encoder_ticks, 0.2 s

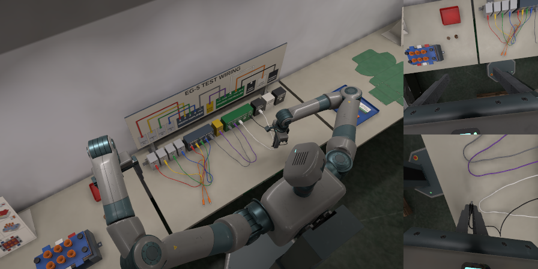R joints 88 61 -102 136 80 -81 10, 422 -284 119, 0 0 -100, 91 -41 0, 11. L joints 0 125 18 90 127 -104 11, 428 551 543, 0 0 -100, 0 -100 0, 128. Torso joints 783. Base. Camera -134 508 1513, 50 -28 -82, -53 -85 -4
3054,2742,891,3591,2959,1122,2157,11,2045,3472,2250,3075,3488,866,2170,128,783,0,0,2048

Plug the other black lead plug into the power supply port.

3066,2858,889,3549,2978,1128,2110,5,2045,3469,2248,3080,3485,869,2172,128,786,0,0,2048
